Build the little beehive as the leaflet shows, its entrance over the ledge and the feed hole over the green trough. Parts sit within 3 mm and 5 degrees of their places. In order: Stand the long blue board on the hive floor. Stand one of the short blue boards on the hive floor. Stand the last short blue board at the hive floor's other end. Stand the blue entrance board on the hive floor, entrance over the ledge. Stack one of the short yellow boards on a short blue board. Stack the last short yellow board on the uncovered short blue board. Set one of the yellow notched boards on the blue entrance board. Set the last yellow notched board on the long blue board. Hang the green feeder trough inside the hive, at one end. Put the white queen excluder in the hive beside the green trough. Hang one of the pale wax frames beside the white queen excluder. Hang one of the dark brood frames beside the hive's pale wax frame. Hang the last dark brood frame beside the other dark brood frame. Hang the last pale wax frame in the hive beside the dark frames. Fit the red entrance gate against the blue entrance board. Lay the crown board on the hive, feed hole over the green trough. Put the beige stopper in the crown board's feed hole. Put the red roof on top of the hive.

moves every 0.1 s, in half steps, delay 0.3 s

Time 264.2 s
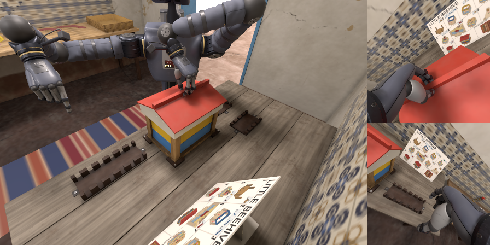C543 R405584362500600501565500424054t515500625i515594625m506543574r490540566l478539560e360574441 L505593399501600497424503565010t514466624i526442625m507441625r490457556l478458551e561523426

L500514502
L500516502
L500514502i495514494m498515493
L500510502
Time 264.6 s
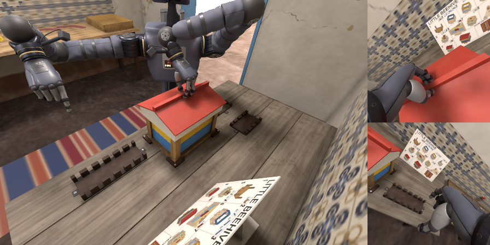C543 R405584362500600500565500424054t515500625i515594625m506543574r490540566l478539560e359574441 L505596399501600497424503565010t514466624i526442625m507441625r490457556l478458551e560523425

L500504500
L500500500
hold
hold
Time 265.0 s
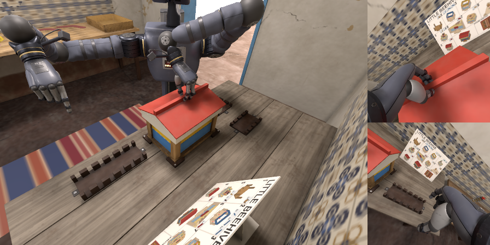C543 R405584362500600501565500424054t515500625i515594625m506543574r490540566l478539560e359574441 L505600399501600497425503566010t514466624i523442625m507441625r490457556l478458551e560525424

L500502502t502485495i499507497m499508496
Lt500499500i500500501m500501500
Lt500501500i500498500m500499500
Lt500502500i500498500m500498500
Lt500503499i500497499m500497499
L500500500t500507500i500492500m500493500r500501502l500501501
Lt501506500i500493500r500504504l500501503
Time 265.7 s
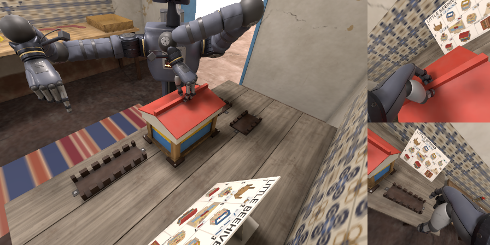C543 R405584362500600500565500424054t515500625i515594625m506543574r490540566l478539560e359574441 L505600399501600497425503566014t514468624i523440626m507439625r490457556l478458551e560525424

Lr500501505l500501503
Lm499499500r500501503l501501505
Lr500499504l500500503
L500490500t500500501r500500504l500500503
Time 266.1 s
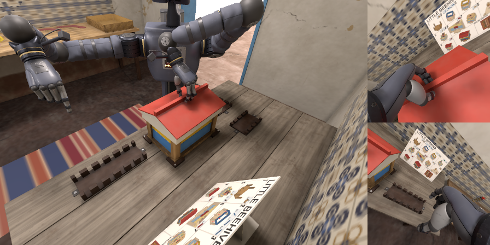C543 R405584362500600500565500424054t515500625i515594625m506543574r490540566l478539560e359574441 L505600399501600497425503566027t514475624i523432625m507432625r490459559l478459553e560525424

L500474500
L503456503t501509500i500491500m500490500r500500502
L508442506t501510500i500489500m500489500l501500501
L523448517r500501501e524472533
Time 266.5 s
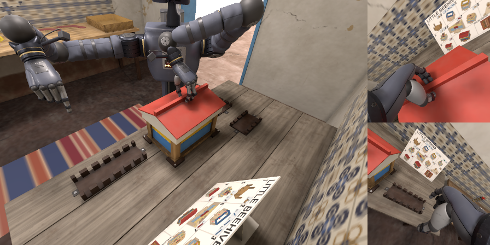C543 R405584362500600500565500424054t515500625i515594625m506543574r490540566l478539560e359574441 L505598399501600497425503566029t514475624i523432625m506432625r490459564l478460557e560524425

L546468537t500504500r500501501l500501501e537460553
L566482554l500501501e557466560
L579482566
L583482565
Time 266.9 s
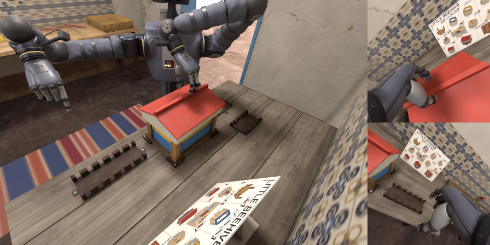C543 R405584362500600501565500424054t515500625i515594625m506543574r490540566l478539560e359574441 L508588401501600497425503566048t515485625i523421626m506421625r490459565l479460558e566517433

L580484561
L563488551501498498500
L538492532
L516496515
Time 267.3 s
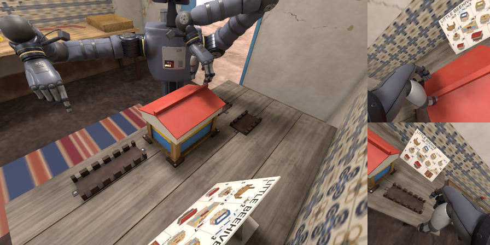C543 R405584362500600500565500424054t515500625i515594625m506543574r490540566l478539560e359574441 L525584415501600496425503566050t515486624i523421625m506421625r490460566l478461559e584516446

hold
L500500500
hold
hold
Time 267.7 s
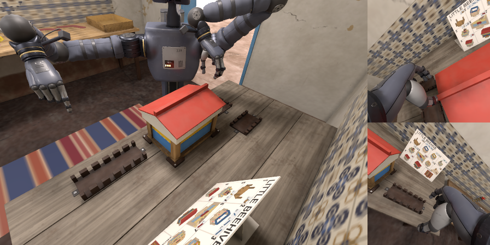C543 R405584362500600500565500424054t515500625i515594625m506543574r490540566l478539560e359574441 L533582421502600497424503565050t515486624i523421625m506421625r490460566l478461559e590517450

hold
hold
hold
hold
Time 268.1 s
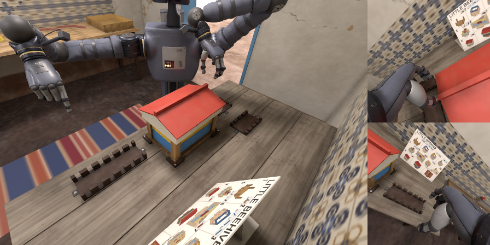C543 R405584362500600500565500424054t515500625i515594625m506543574r490540566l478539560e359574441 L533582421502600497424503565050t515486624i523421625m506421625r490460566l478461559e590517450

hold
hold
hold
hold
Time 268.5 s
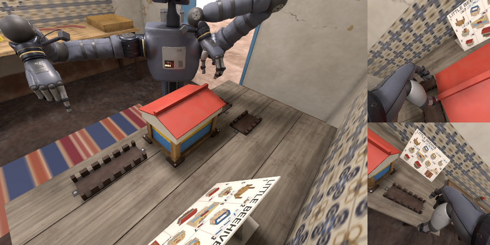C543 R405584362500600500565500424054t515500625i515594625m506543574r490540566l478539560e359574441 L533582421502600497424503565050t515486624i523421625m506421625r490460566l478461559e590517450

hold
hold
hold
hold
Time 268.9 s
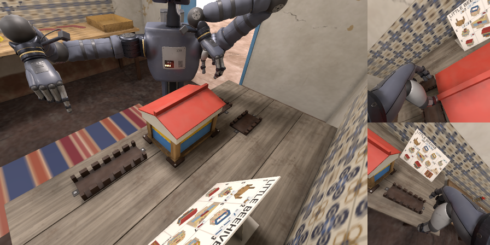C543 R405584362500600500565500424054t515500625i515594625m506543574r490540566l478539560e359574441 L533582421502600497424503565050t515486624i523421625m506421625r490460566l478461559e590517450

done
